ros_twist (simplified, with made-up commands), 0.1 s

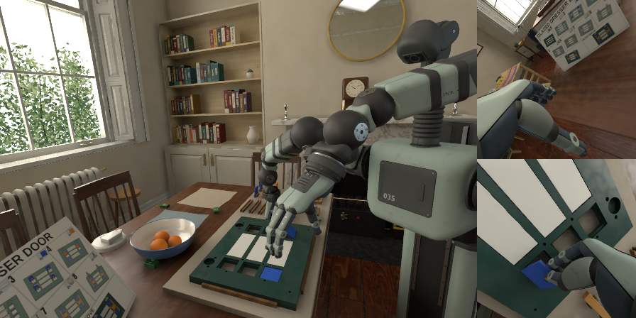R 295 -320 75, -52 48 -71, 37 -62 -69, 0, tips 12 33 104, 20 43 106, 5 44 105, -8 36 46. L 553 71 303, 0 0 -100, -100 0 0, 81, tips 13 10 103, 18 -89 104, 3 -89 105, -11 -90 102. Base. Camera 802 386 539, -42 -88 -23, -90 44 -6

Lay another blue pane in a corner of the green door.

right_twist: {linear: {x: -0.010, y: -0.009, z: -0.017}, angular: {x: 0.32, y: -0.42, z: 0.00}}
right_gripper: {position: 0.000}
right_thumb: {thumb_x: -0.011, thumb_y: -0.141, thumb_z: 0.050}
right_index: {index_x: 0.019, index_y: 0.081, index_z: 0.030}
right_middle: {middle_x: -0.001, middle_y: 0.071, middle_z: 0.031}
right_ring: {ring_x: 0.000, ring_y: 0.000, ring_z: 0.000}
left_twist: {linear: {x: -0.001, y: 0.003, z: 0.000}, angular: {x: 0.00, y: 0.00, z: 0.00}}
left_gripper: {position: 0.081}
left_thumb: {thumb_x: 0.000, thumb_y: 0.000, thumb_z: 0.000}
left_index: {index_x: 0.000, index_y: 0.000, index_z: 0.000}
left_middle: {middle_x: 0.000, middle_y: 0.000, middle_z: 0.000}
left_ring: {ring_x: 0.000, ring_y: 0.000, ring_z: 0.000}
cmd_vel: {linear: {x: 0.000, y: 0.000}, angular: {z: 0.00}}
